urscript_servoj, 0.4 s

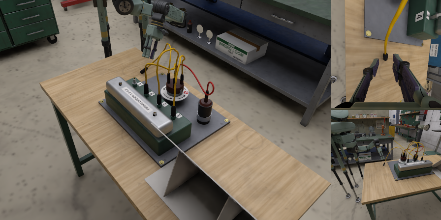R joints -99 68 68 139 -91 -86 108, 591 105 96, 46 -33 -82, 45 -71 54, 36. Torso joints 619. Base. Camera 1867 -32 864, -73 13 -67, 17 99 1
servoj([-1.7235, 1.1917, 1.1907, 2.4199, -1.5880, -1.4986, 1.8867])
rq_move(179)
set_torso([0.619])
set_base([0.000, 0.000, 0.0000])

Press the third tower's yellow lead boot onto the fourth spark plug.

servoj([-1.7086, 1.1434, 1.2770, 2.4224, -1.4868, -1.4676, 1.8957])
rq_move(187)
set_base([0.000, 0.000, -0.0001])
